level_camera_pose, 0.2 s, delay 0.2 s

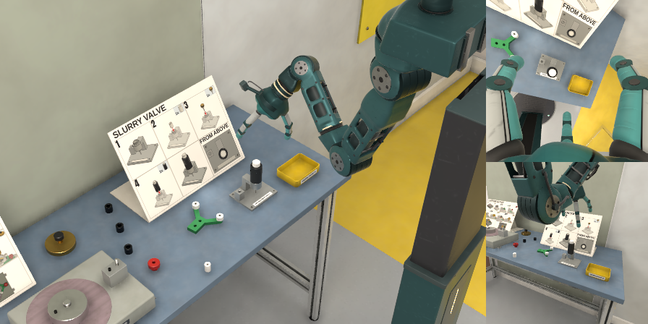R 58 1210 1590, -23 91 36, 79 -4 61, 147, tips 0 -82 153, 71 41 153, -71 41 153. Base. Camera 1497, 0 65 76, 100 0 0
R514803647477591536579496561147t500500500i500500500m500500500 B500500500

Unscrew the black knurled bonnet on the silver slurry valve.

R512818646503599514599499486114t500514500i483491500m517491500
